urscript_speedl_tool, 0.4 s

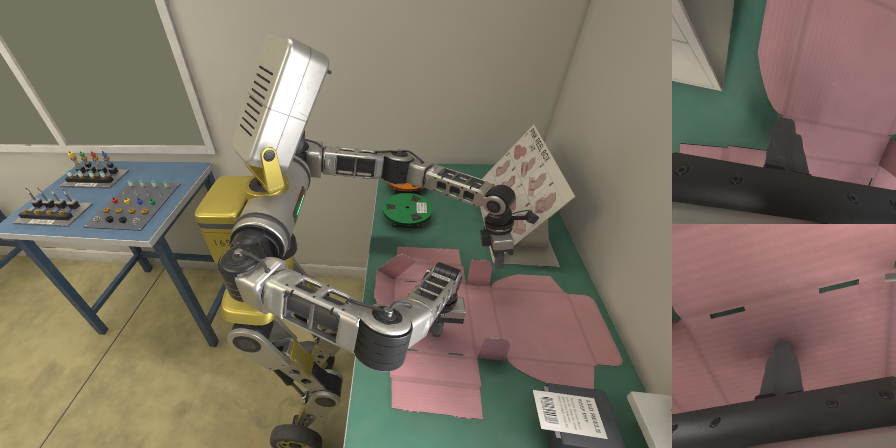R 195 843 537, 0 100 0, -99 0 15, 0. L 394 766 692, 16 98 -13, -15 -10 -98, 0. Base. Camera 858, -5 64 76, 100 8 0

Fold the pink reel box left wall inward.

speedl(in_tool([0.000, 0.000, 0.000, 0.00, 0.00, 0.00]), a=5) # right
rq_move(255) # right
speedl(in_tool([0.002, -0.001, 0.002, 0.00, 0.00, 0.00]), a=5) # left
rq_move(254) # left
set_base([0.000, 0.000, 0.000])
